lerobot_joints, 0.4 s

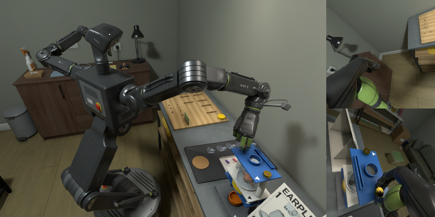R joints -2 126 -34 81 113 -97 142, 198 -660 275, 1 3 -100, -98 -19 -2, 17, tips 15 31 124, 24 62 125, 7 63 126, -10 42 56, -22 42 51. L joints 62 115 -35 112 109 -75 7, 312 482 386, 0 0 -100, -100 0 0, 96, tips 15 12 123, 21 -106 124, 4 -106 125, -13 -107 122, -28 -104 102. Torso joints 395. Base. Camera -415 -793 815, 61 57 -55, 67 -74 -3
{"right_j1.pos": -1.8, "right_j2.pos": 125.9, "right_j3.pos": -33.8, "right_j4.pos": 80.8, "right_j5.pos": 113.3, "right_j6.pos": -97.3, "right_j7.pos": 142.2, "right_grip.pos": 17, "right_thumb_x.pos": 14.7, "right_thumb_y.pos": 30.7, "right_thumb_z.pos": 124.1, "right_index_x.pos": 23.9, "right_index_y.pos": 61.6, "right_index_z.pos": 125.1, "right_middle_x.pos": 6.6, "right_middle_y.pos": 63.5, "right_middle_z.pos": 126.2, "right_ring_x.pos": -9.7, "right_ring_y.pos": 42.5, "right_ring_z.pos": 55.8, "right_little_x.pos": -22.0, "right_little_y.pos": 41.7, "right_little_z.pos": 50.7, "left_j1.pos": 61.9, "left_j2.pos": 115.0, "left_j3.pos": -35.1, "left_j4.pos": 111.8, "left_j5.pos": 108.6, "left_j6.pos": -74.8, "left_j7.pos": 6.6, "left_grip.pos": 100, "left_thumb_x.pos": 15.0, "left_thumb_y.pos": 12.0, "left_thumb_z.pos": 123.1, "left_index_x.pos": 21.1, "left_index_y.pos": -105.7, "left_index_z.pos": 124.2, "left_middle_x.pos": 4.0, "left_middle_y.pos": -106.2, "left_middle_z.pos": 125.3, "left_ring_x.pos": -12.5, "left_ring_y.pos": -106.9, "left_ring_z.pos": 121.5, "left_little_x.pos": -28.1, "left_little_y.pos": -104.4, "left_little_z.pos": 102.2, "t1.pos": 394.8, "forward.pos": 0.0, "left.pos": 0.0, "turn_left.pos": 0.0}

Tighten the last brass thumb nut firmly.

{"right_j1.pos": -1.1, "right_j2.pos": 126.2, "right_j3.pos": -34.0, "right_j4.pos": 81.5, "right_j5.pos": 112.6, "right_j6.pos": -96.8, "right_j7.pos": 141.0, "right_grip.pos": 16, "right_thumb_x.pos": 14.7, "right_thumb_y.pos": 29.5, "right_thumb_z.pos": 124.2, "right_index_x.pos": 23.7, "right_index_y.pos": 62.9, "right_index_z.pos": 125.3, "right_middle_x.pos": 7.0, "right_middle_y.pos": 64.5, "right_middle_z.pos": 126.2, "right_ring_x.pos": -9.3, "right_ring_y.pos": 42.0, "right_ring_z.pos": 55.9, "right_little_x.pos": -21.4, "right_little_y.pos": 40.9, "right_little_z.pos": 51.1, "left_j1.pos": 61.9, "left_j2.pos": 115.0, "left_j3.pos": -35.2, "left_j4.pos": 111.8, "left_j5.pos": 108.6, "left_j6.pos": -74.8, "left_j7.pos": 6.6, "left_grip.pos": 100, "left_thumb_x.pos": 15.0, "left_thumb_y.pos": 12.0, "left_thumb_z.pos": 123.1, "left_index_x.pos": 21.1, "left_index_y.pos": -105.6, "left_index_z.pos": 124.2, "left_middle_x.pos": 4.0, "left_middle_y.pos": -106.2, "left_middle_z.pos": 125.3, "left_ring_x.pos": -12.6, "left_ring_y.pos": -106.9, "left_ring_z.pos": 121.5, "left_little_x.pos": -28.2, "left_little_y.pos": -104.3, "left_little_z.pos": 102.2, "t1.pos": 394.8, "forward.pos": 0.0, "left.pos": 0.0, "turn_left.pos": 0.0}
